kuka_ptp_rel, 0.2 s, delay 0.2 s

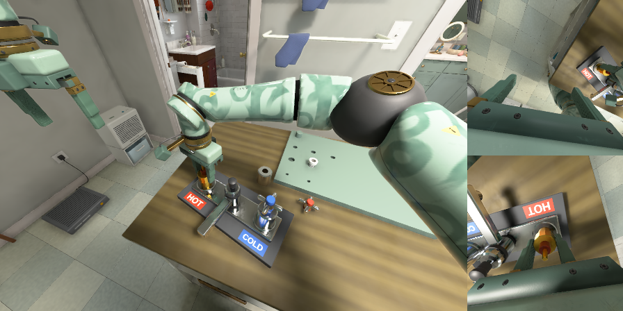R joints 114 -10 -104 72 -101 95 -97, 466 115 89, 0 0 -100, 54 84 0, 39. L joints 150 64 -115 103 164 -134 87, 435 368 273, 0 0 -100, 0 -100 0, 110. Torso joints 261. Base. Camera 180 7 441, 73 6 -69, 8 -100 0

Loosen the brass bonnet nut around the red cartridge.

R: PTP_REL {A1 0.60, A2 0.00, A3 -0.74, A4 0.20, A5 1.12, A6 -0.81, A7 -19.88}
R: GRIP(49.3)
